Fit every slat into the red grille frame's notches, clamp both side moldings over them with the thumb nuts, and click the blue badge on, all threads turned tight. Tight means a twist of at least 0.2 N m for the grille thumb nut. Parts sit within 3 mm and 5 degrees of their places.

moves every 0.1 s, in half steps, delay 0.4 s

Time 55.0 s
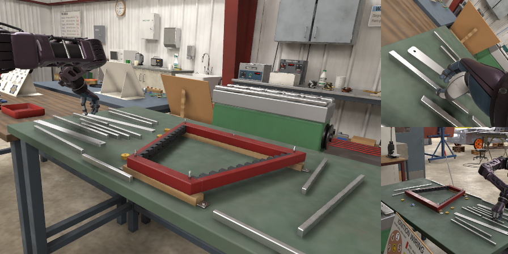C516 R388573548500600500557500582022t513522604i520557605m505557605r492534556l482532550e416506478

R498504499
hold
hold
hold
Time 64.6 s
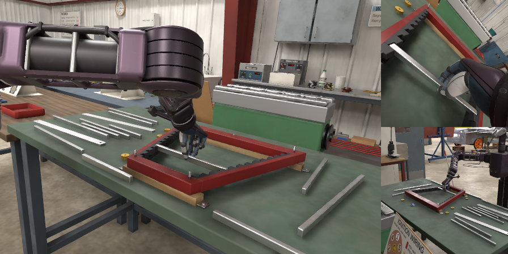C516 R503571429499600500560500580007t513528604i520548605m505548606r491536547l482535543e492503347

hold
Rt500501500i500502500m500503500r500500501l500500501
R497496500l500499503e500492497
R497492500t500501500r500498505e500488497
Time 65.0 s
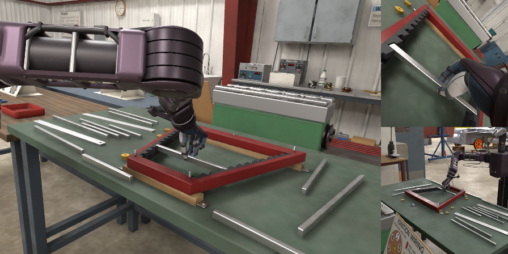C516 R503571429499600500560500580012t513526604i520550605m505550606r491536547l482535543e492503347

R497480500i500501500r500499503l501499504
R498464499l501499503
R502442490r500500502l501499503
R510426475
R525438447498500499500m500500499
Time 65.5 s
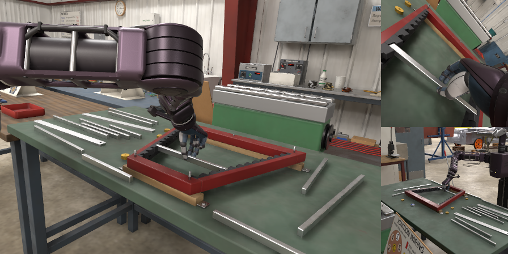C516 R503570429499600500560500580014t513526604i520552605m506553606r491535549l481534545e492502347

R540462421498502499500r500500502l500500501e488480419
R549484405l500500501
R550494403500502500500r500500502
R549498402
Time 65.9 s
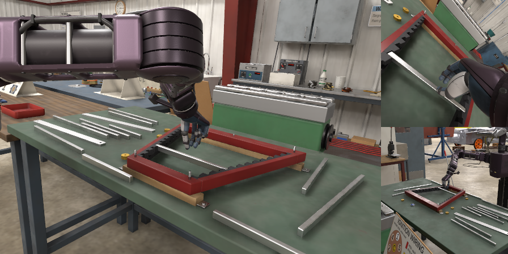C516 R504560427499600500560500580014t513526604i520553605m506554606r491534553l482533549e492497343

R550500403500502500500
R551500402
R551500402500502500500
R550498401498502499500e470510442
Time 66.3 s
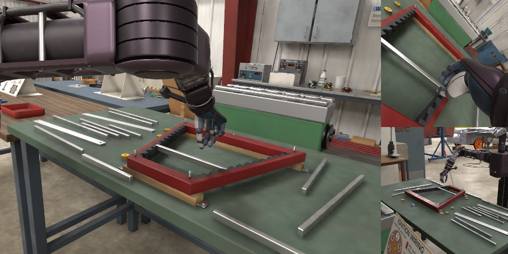C516 R514555409500600500561500579014t513526604i520553605m505553605r491534554l482533550e489496326

R549498402498502499500
R550498403
R550500403500502500500
R549504405
